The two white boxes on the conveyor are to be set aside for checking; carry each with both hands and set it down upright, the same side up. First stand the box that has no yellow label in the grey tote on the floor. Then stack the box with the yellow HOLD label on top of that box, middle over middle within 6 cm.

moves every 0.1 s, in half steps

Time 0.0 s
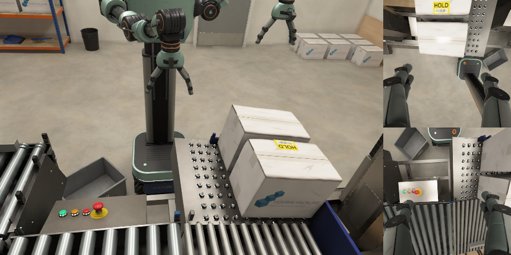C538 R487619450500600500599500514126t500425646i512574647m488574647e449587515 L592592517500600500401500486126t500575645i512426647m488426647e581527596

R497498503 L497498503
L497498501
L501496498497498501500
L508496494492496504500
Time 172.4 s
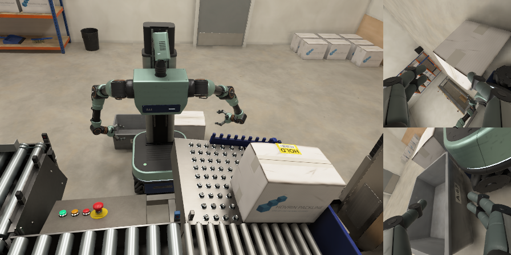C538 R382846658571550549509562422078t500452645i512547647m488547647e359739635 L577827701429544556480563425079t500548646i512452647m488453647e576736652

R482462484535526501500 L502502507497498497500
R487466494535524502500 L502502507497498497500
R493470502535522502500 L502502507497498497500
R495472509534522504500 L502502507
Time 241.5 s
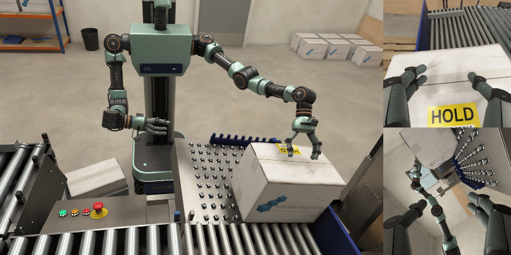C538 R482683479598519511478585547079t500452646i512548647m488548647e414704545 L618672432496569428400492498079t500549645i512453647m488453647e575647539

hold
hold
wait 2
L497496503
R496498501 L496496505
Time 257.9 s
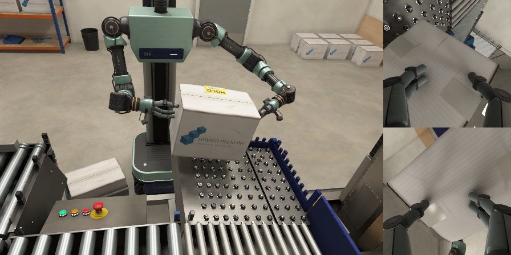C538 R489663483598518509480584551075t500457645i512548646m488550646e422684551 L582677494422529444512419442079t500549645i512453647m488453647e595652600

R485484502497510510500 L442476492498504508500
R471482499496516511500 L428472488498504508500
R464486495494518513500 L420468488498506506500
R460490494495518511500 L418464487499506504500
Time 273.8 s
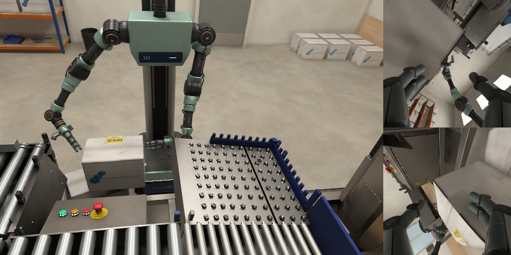C538 R350767529566551445482582554085t500448646i512550647m488551647e353677590 L452768540403506478508418443084t500552645i512450647m488450647e514697593

R502458501e501460498 L502458501e500458500
R501456503e500460500 L502458501e499460502
R501458503e500460500 L501460503e501460498
R502460501e501462496 L501462503e501460496
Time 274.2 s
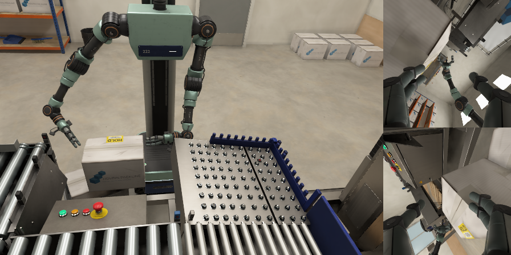C538 R350758529566551445482582554085t500448646i512550647m488551647e353668590 L452759540403506478508418443084t500552645i512450647m488450647e514689593

R502466501e508466488 L502466501e503458484
R502476501e510478480 L500478500e506464473
R502490501 Le503482482
hold
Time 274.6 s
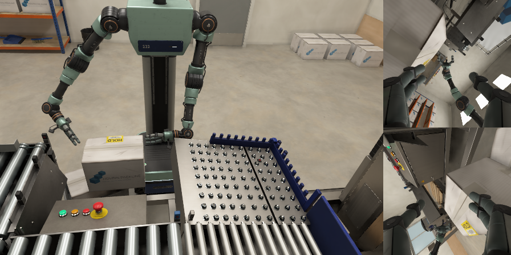C538 R350755529566551445482582554085t500448646i512550647m488551647e354663588 L452755540403506478508418443084t500552645i512450647m488450647e514682589

hold
hold
hold
R498490499501492503500t500493500i500508500m500507500 L512498508505498504500
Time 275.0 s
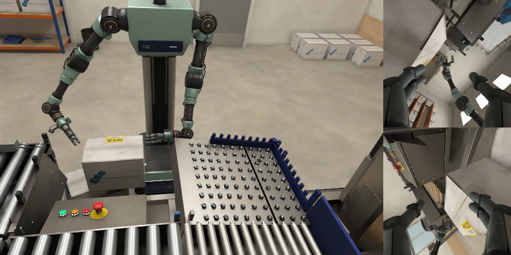C538 R350755529566551445481582554085t500448646i512550647m488551647e354663588 L452755540403506478508418443084t500552645i512450647m488450647e514682590

R497482497503484505500t500488500i500516500m500515500 L522498515510494507500
R495470496505474506500t500480501i500523500m500518501 L536498526517490512500
R497464497507468504500 L547496531521488515500
R506458495510464501500m500510499 L553496533521488515500
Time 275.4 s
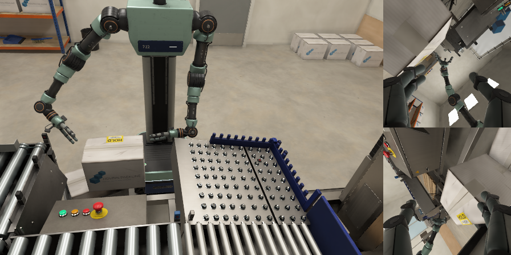C538 R349749529574555462468579552126t500429647i512573647m488569648e350660585 L460755545404501471519428434085t500552645i512450647m488450647e517683595

R520460498515466498500t500494499 L551500531517490512500
R538464499521470492500t500497499 L545502529512492508500
R554470502526476485500 L543504524508494502500
R568478504529484482500m500501500 L538506518504496499500
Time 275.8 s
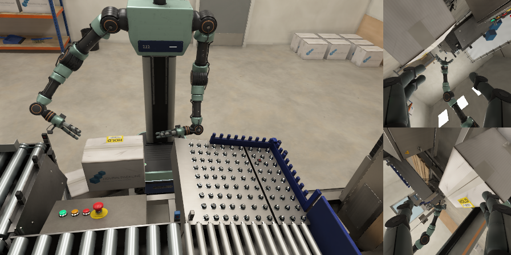C538 R358742529584553486463573557126t500425646i512574647m488573647e348658582 L470756551406499466526435429085t500552645i512450647m488450647e522683602

R579486508529488480500 L534508513501498496500
R591496511531490480500 L530510511500500494500
R593502510533492481500 L529510509499502491500
R601508513534494484500 L527510506495502490500
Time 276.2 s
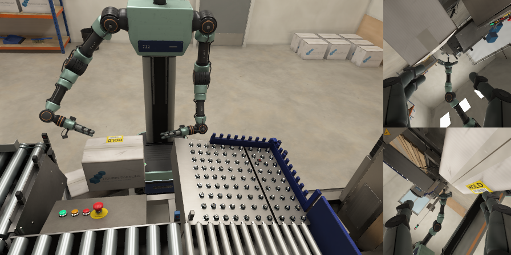C538 R377742532591542504468563571126t500425646i512574647m488574647e354663580 L476758552406504467522433429085t500552645i512450647m488450647e525683604

R603510511533494487500 L525510506495502490500
R610512511535490490500 L527512506495502488500
R608512509533486494500 L525512506494504486500
R606514504529480501500 L524512505494504486500
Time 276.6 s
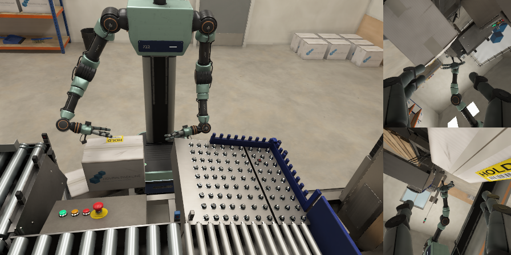C538 R400745534592533521465545582126t500425646i512574647m488574647e365671578 L481761553406512468514428432085t500552645i512450647m488450647e528683606

R599512499525474508500 L524512503493504487500
R590510494521472515500 L522512503493504487500
R580510493517470518500 L520510502493504489500
R576510492512470521500 L520508504495502490500
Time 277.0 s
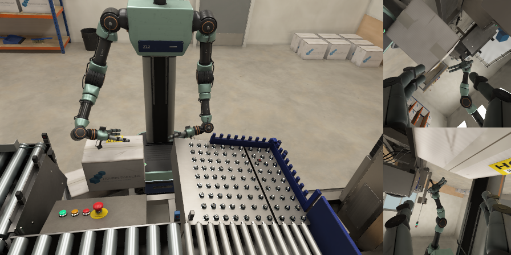C538 R419748533581538544444528578126t500425646i512574647m488574647e379677571 L486764554406518470506424435085t500552645i512450647m488450647e530683607

R574508492509472524500 L520510504495502488500
R564510495506474527500 L518510503495504488500
R560510496506474529500 L518508503495504490500
R553512498503474530500 L518506502495504490500
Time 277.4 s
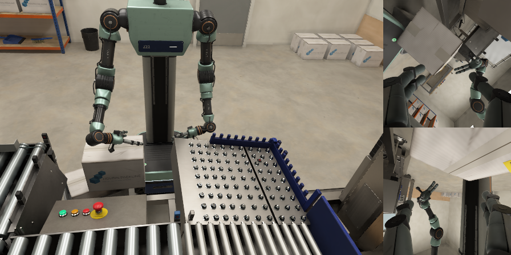C538 R432750532562549561426511567126t500425646i512574647m488574647e394680565 L490766554407525472498422438085t500552645i512450647m488450647e532683609

R548516500501474530500 L516508503495504490500
R540520506497474529500 L516508503495504490500
R532522512495474528500 L516506501495504490500
R520524517494472525500 L515504500494506492500
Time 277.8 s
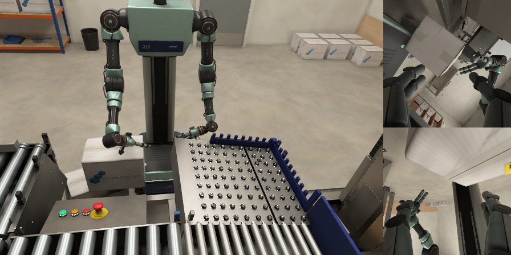C538 R440755534538561570414495551126t500425646i512574647m488574647e407680562 L493768555409531474490420441085t500552645i512450647m488450647e534683610

R510528522493470523500 L513504500494506492500
R500534525493470523500 L511506497494504492500
R491540529493470523500 L511504499494506492500
R484544533490468524500 L511504497495506490500
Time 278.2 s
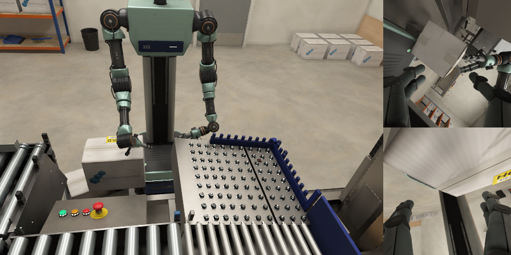C538 R438764539511568572407482531126t500425646i512574647m488574647e417680562 L496769554409535476483418445085t500552645i512450647m488450647e535682609

R480542531491470522500 L511502497494506492500
R482536526492476518500 L509502499494506494500
R484526518494482513500 L505502497495504494500
R493512510496490505500 L503500499
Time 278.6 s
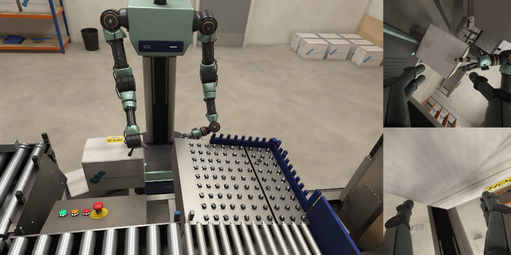C538 R434771544491572569405472517126t500425646i512574647m488574647e422680564 L498770553410539478477417448085t500552645i512450647m488450647e536682609

hold
hold
hold
R488500498
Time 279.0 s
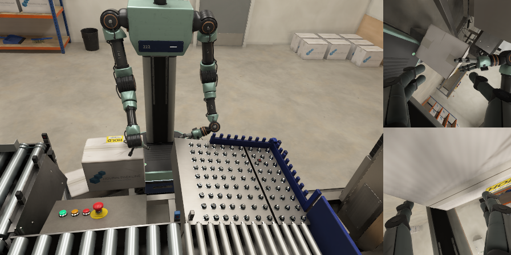C538 R434771544491572569405472517126t500425646i512574647m488574647e422680564 L498770553410539478477418448085t500552645i512450647m488450647e536682609

R476502497499500502500
R464500495498498506500
R456496495495494509500
R451492495494490513500
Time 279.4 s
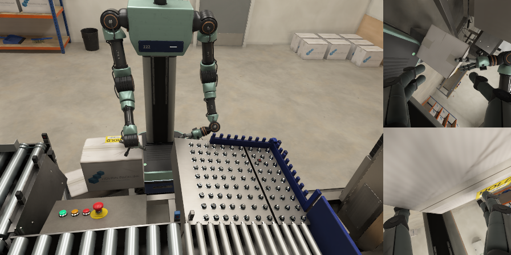C538 R427771543486573567406468514126t500422644i512574647m488574647e420680565 L498770553410539478477418448085t500552645i512450647m488450647e536682609

R447490496495488517500
R445488495494486519500t500505502
R445488493494486519500
R453490496495488517500t500506503
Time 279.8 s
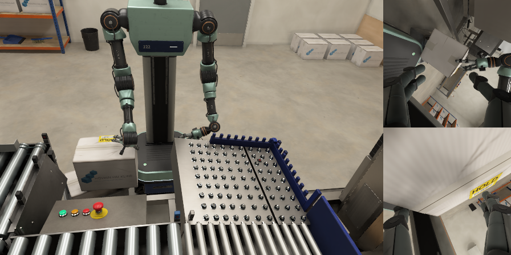C538 R416769541470573561410457507126t500422644i512574647m488574647e419681569 L498770553410539478477418448085t500552645i512450647m488450647e536682609

R461492498495492515500t500506503
R471494499496494511500t500507503
R477496499497496510500
R485496500t500507503
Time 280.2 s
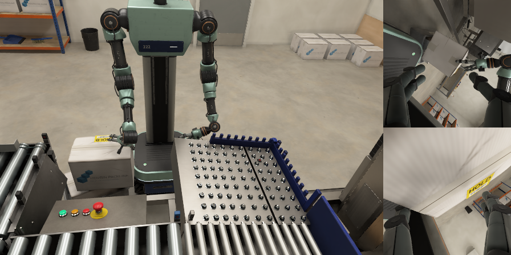C538 R412768541463572558413451505126t500424645i512574647m488574647e419682571 L498770553410539478477417448085t500552645i512450647m488450647e536682609

R491498501t500507503
hold
hold
R485496500498496506500t500507503
R475494500497494510500
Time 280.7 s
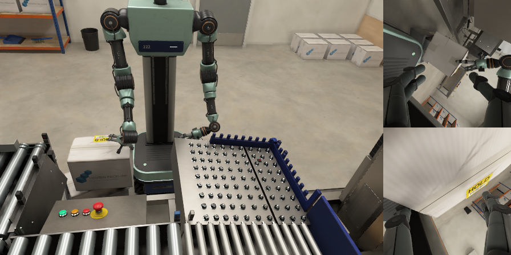C538 R410767540460572557414449503126t500424646i512574647m488574647e419682572 L498770553410539478477418448085t500552645i512450647m488450647e536682609

R465492499496490513500
R459492498495488517500t500506502
R453492498494488519500
R453492496495488517500
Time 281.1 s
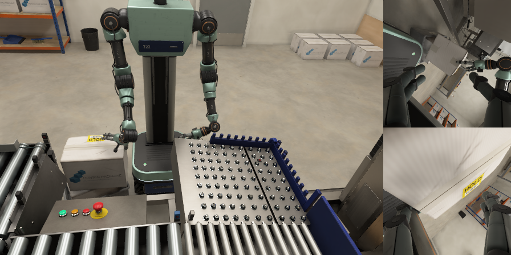C538 R402766540448569551420441499126t500425646i512574647m488574647e418682575 L498770554410539478477418448085t500552645i512450647m488450647e536682609

R456494499496492511500t500507502
R462496501
R468498501
R479498502
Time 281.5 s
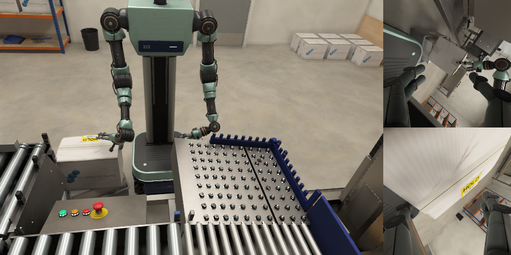C538 R395765540445568549421438497126t500425645i512574647m488574647e415683577 L498770553410539478477418448085t500552645i512450647m488450647e536682609

R487498502
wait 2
R496498501
R499498502 Lt500504500i500495500m500496499
R515494505 Lt500512500i500487500m500488499
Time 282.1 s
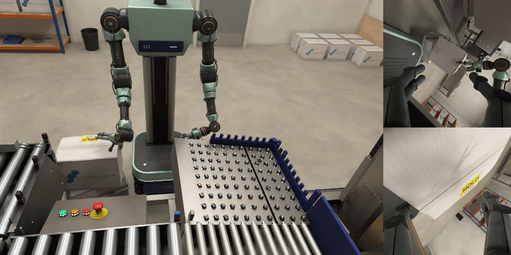C538 R395765540445568549421438497126t500425645i512574647m488574647e414683577 L498770553410539478477418448086t500552645i512449647m488449647e536682609

R534492504 Lt500521500i500479500m500481500
R549488492497504491500t500503502 Lt500517501i500480500m500484501
R556482475494506477500t500496499 Lm500490501
R547478462490508472500t500495498 Lt500505500m500494500
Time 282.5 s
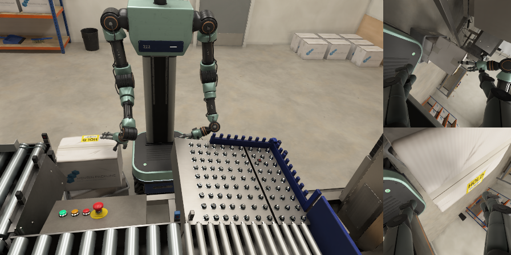C538 R404763537451572549417444500126t500430648i512574647m488574647e418683577 L498770553410539478477418448126t500572646i512426647m488430647e536682609

R541476456486508471500t500495498 Lt500504499
R530472451483508474500 Lt500502499
R519468445478510476500
R510464440474510482500
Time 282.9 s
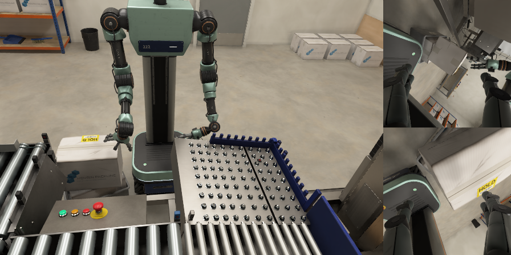C538 R411758526469586541408462512126t500425645i512574647m488574647e416683577 L498770553410539478477418448126t500575645i512425647m488426647e536682609

R503462444473508485500
R502460446470508489500
R502460453469506492500
R504460459468506494500
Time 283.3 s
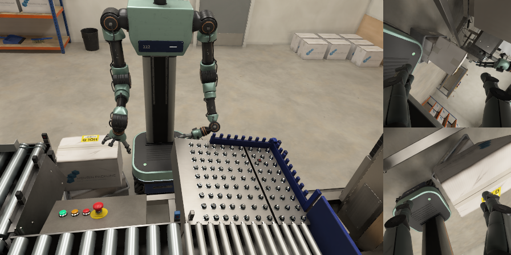C538 R412750514479595523407473524126t500425645i512574647m488574647e413683579 L498770553410539478477418448126t500575645i512425647m488426647e536682609

R507462464467506498500
R507470477473504500500
R506476487481502500500
R502486494
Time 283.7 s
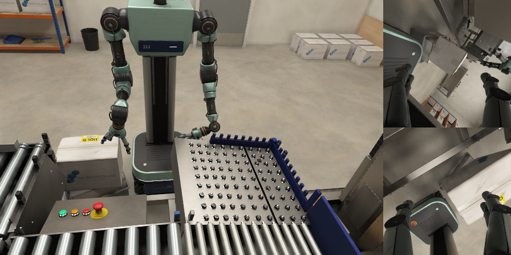C538 R414743508480598504407480531126t500425645i512574647m488574647e415683584 L498770554410539478477418448126t500575645i512425647m488426647e536682609

hold
R500500500499500502500
hold
hold
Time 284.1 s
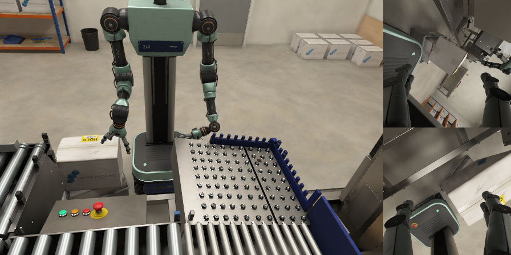C538 R414743508479598503407479532126t500425645i512574647m488574647e415683585 L498770553410539478477418448126t500575645i512425647m488426647e536682609

R499498502
hold
hold
R499498504
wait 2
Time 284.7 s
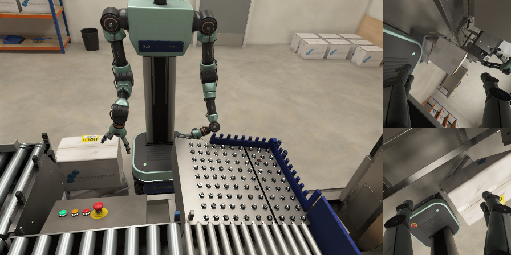C538 R414743508479598503407479532126t500425645i512574647m488574647e416683585 L498770553410539478477418448126t500575645i512425647m488426647e536682609

hold
hold
hold
hold
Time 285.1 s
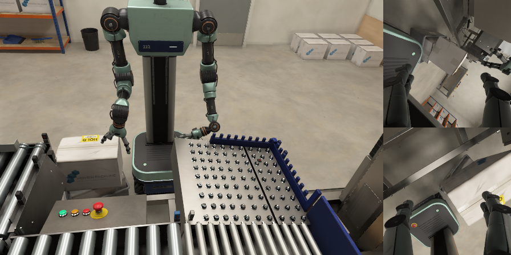C538 R414743508479598503407479532126t500425645i512574647m488574647e416683585 L498770553410539478477418448126t500575645i512425647m488426647e536682609

hold
hold
hold
hold
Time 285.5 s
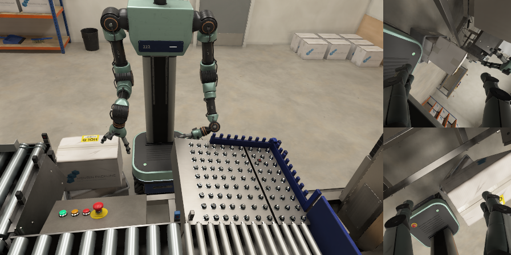C538 R414743508479598503407479532126t500425645i512574647m488574647e416683585 L498770553410539478477418448126t500575645i512425647m488426647e536682609

done
